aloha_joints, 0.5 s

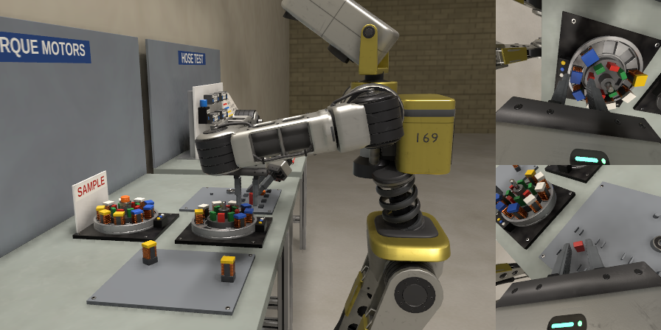R joints 79 95 -114 124 -65 15 -52, 372 -278 45, 54 57 -62, 73 -69 -1, 28. L joints 78 10 -85 103 -101 95 4, 349 -34 81, 0 0 -100, 100 2 0, 33. Torso joints 438. Base. Camera 116 1102 422, 19 -96 -21, -98 -19 -2
[1.370, 0.175, -1.486, 1.806, -1.755, 1.663, 0.062, 0.30, 1.385, 1.656, -1.983, 2.157, -1.129, 0.258, -0.909, 0.25, 0.438, 0.000, 0.000, 0.000]

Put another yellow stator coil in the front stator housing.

[1.370, 0.174, -1.486, 1.806, -1.755, 1.663, 0.063, 0.30, 1.433, 1.618, -1.873, 2.103, -1.132, 0.585, -0.954, 0.25, 0.438, 0.000, 0.000, 0.000]
